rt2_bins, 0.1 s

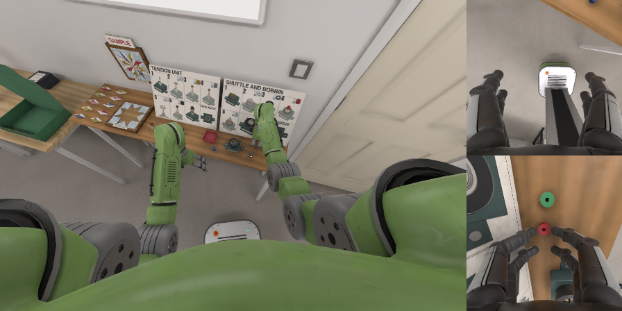R 571 -194 874, 0 0 -100, -93 38 0, 21, tips 18 -19 147, 18 18 146, -18 18 147, -18 -18 146. L 405 165 982, 0 0 -100, 0 -100 0, 126, tips 18 74 147, 18 -74 147, -18 -74 147, -18 74 147. Camera 98 -7 1644, 47 -5 -88, -10 -99 0

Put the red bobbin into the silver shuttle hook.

0 128 128 128 128 128 128 212 128 128 128 128 128 128 128 128 128 128 128 128 128 128 128 128 128 128 0 128 128 128 128 128 128 128 128 128 128 128 128
